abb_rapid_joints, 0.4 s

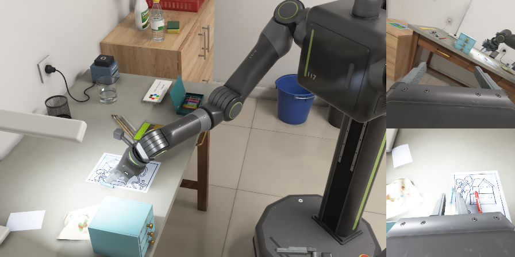R joints 52 -1 43 -33 -69 -118, 767 -228 50, 51 -48 -72, -68 -73 0, 22. L joints -2 29 85 -59 39 -74, 543 308 37, 80 -60 -7, -54 -77 35, 110. Torso joints 656. Camera 1029 705 926, -41 -69 -60, -86 51 -1
T_ROB_R: MoveAbsJ [52.4,-0.9,42.9,-33.0,-69.2,-118.4], vmax, fine, tool0;
T_ROB_R: g_MoveTo 22.4;
T_ROB_L: MoveAbsJ [-2.0,29.5,85.5,-59.4,39.3,-74.2], vmax, fine, tool0;
T_ROB_L: g_MoveTo 110.0;
Set_torso [655.5];

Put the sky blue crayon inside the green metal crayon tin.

T_ROB_R: MoveAbsJ [55.6,0.0,33.3,-33.7,-64.4,-113.8], vmax, fine, tool0;
